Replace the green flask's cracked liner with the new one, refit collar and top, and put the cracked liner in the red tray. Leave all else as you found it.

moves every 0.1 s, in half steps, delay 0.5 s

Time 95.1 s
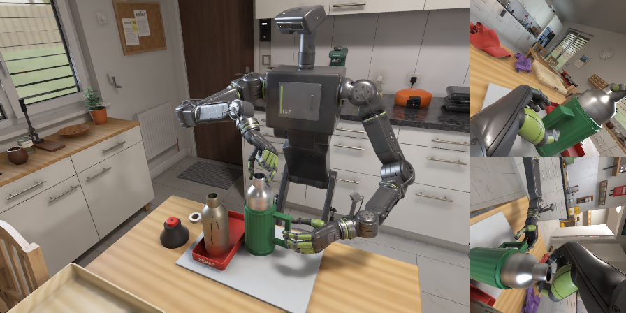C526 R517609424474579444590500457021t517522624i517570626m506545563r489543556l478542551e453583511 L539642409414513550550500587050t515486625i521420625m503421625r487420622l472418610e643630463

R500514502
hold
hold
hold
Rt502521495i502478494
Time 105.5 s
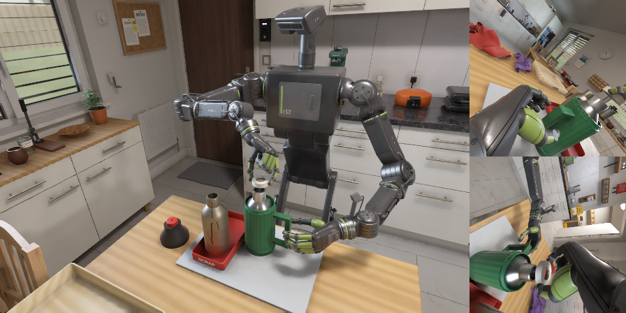C526 R517610425475582449590500457028t516518624i516577625m506545563r490543556l478542551e452576510 L539642409414513550550500587050t515486625i521420625m503421625r487420622l472418610e643630463

R496502502
R496506502
R496508500
R498508500
R498508502
R500508502
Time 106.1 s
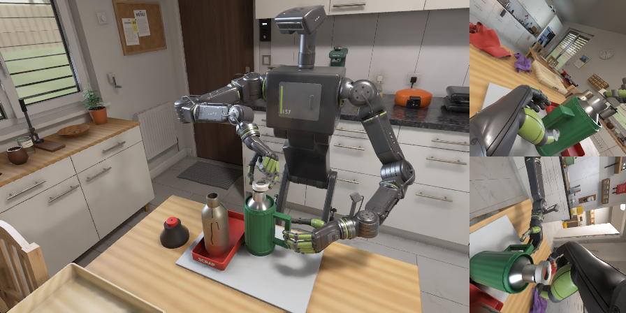C526 R517611425476582448590500457028t516518624i516577625m506545563r490543556l478542551e452576510 L539642409414513550550500587050t515486625i521420625m503421625r487420622l472418610e643630463

R500508502
R500508502
R500508504
R500508504
R500508502
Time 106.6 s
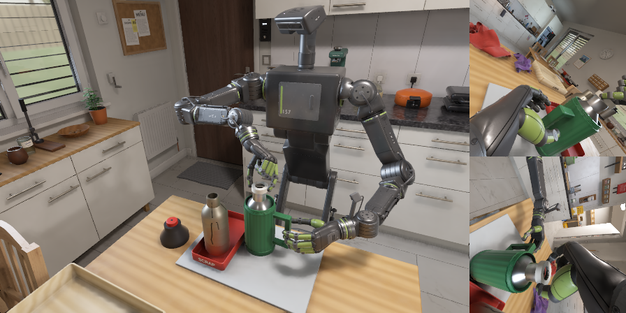C526 R516614425476582448590500457028t516518624i516577625m506545563r490543556l478542551e452578510 L539642409414513550550500587050t515486625i521420625m503421625r487420622l472418610e643630463

R500498502
hold
hold
hold
hold
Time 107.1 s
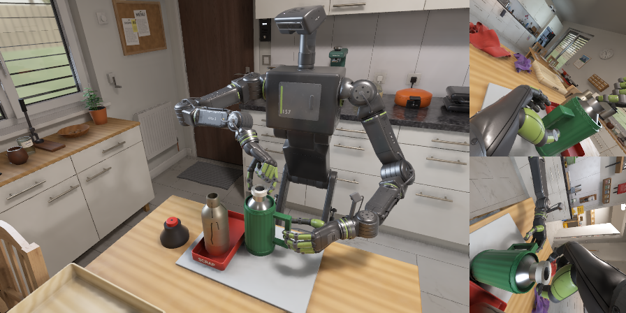C526 R516616425476582448590500457028t515518624i516577625m506545563r490543556l478542551e452579511 L539642409414513550550500587050t515486625i521420625m503421625r487420622l472418610e643630463

hold
R500498504t501520496i501480496
R502496504t500509499i500491499
Rt500499500i500501500
R500496504t500497500i501503500
R500496504t500496500i501504500
